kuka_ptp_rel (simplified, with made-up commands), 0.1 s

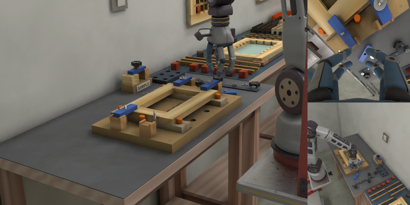R joints 28 5 124 0 51 6, 660 -185 77, 0 0 -100, 83 -56 0, 34, tips 19 -25 146, 18 25 146, -18 25 146, -18 -25 146. Torso joints 324. Base. Camera -60 1215 531, 55 -77 -34, -82 -57 -5

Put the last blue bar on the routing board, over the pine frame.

PTP_REL {A1 1.65, A2 1.33, A3 -0.30, A4 0.19, A5 -0.90, A6 5.12}
GRIP(33.7)
